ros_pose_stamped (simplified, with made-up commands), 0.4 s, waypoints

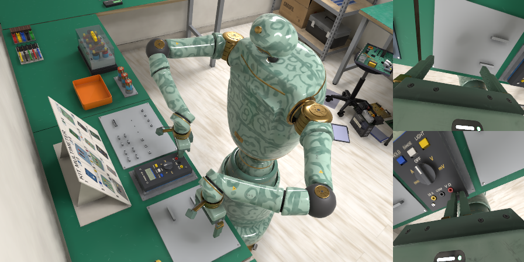R 413 -52 862, 0 0 -100, -27 -96 0, 8. L 497 279 927, 0 0 -100, -4 -100 0, 110. Base. Camera 881 688 1953, -40 -55 -73, -85 52 8
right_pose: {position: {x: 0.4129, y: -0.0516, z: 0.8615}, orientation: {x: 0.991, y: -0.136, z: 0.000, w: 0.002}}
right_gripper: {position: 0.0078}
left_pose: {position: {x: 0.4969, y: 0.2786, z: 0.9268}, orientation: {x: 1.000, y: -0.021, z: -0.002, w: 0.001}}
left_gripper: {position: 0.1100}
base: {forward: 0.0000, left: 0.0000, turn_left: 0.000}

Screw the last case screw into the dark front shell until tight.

right_pose: {position: {x: 0.4130, y: -0.0539, z: 0.8617}, orientation: {x: 0.999, y: 0.048, z: 0.000, w: 0.002}}
right_gripper: {position: 0.0188}
left_pose: {position: {x: 0.4969, y: 0.2784, z: 0.9269}, orientation: {x: 1.000, y: -0.021, z: -0.001, w: 0.001}}
base: {forward: 0.0001, left: 0.0000, turn_left: 0.000}
